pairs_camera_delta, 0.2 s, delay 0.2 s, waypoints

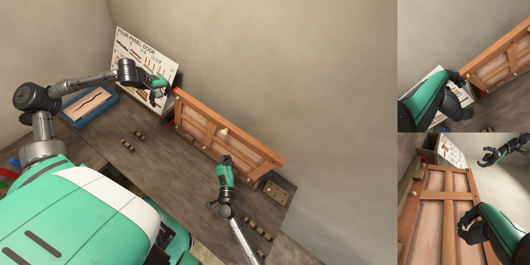R 138 129 800, 51 -45 74, -54 -83 -13, 2, tips 15 37 124, 24 53 125, 6 57 125, -10 43 56, -22 42 51. L -157 -137 729, -12 50 86, -60 65 -46, 60, tips 15 -9 124, 24 -85 125, 6 -84 125, -10 -40 66, -21 -39 60. Base. Camera 964, 12 -49 -87

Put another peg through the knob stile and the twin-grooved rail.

R: position x=-68 y=-70 z=-34 rotation rx=+7.3 ry=+10.2 rz=-5.3 grip=-2 thumb thumb_x=-1 thumb_y=+12 thumb_z=-4 index index_x=-1 index_y=-4 index_z=-1 middle middle_x=+0 middle_y=-7 middle_z=-3 ring ring_x=+0 ring_y=+0 ring_z=+0 little little_x=+1 little_y=-1 little_z=+1 | L: position x=+0 y=+0 z=-1 rotation rx=+0.3 ry=+0.3 rz=-0.1 grip=+1 thumb thumb_x=+0 thumb_y=+0 thumb_z=+0 index index_x=+0 index_y=+0 index_z=+0 middle middle_x=+0 middle_y=+0 middle_z=+0 ring ring_x=+0 ring_y=+0 ring_z=+0 little little_x=+0 little_y=+0 little_z=+0 | base forward=+0 left=+0 turn_left=+0.0
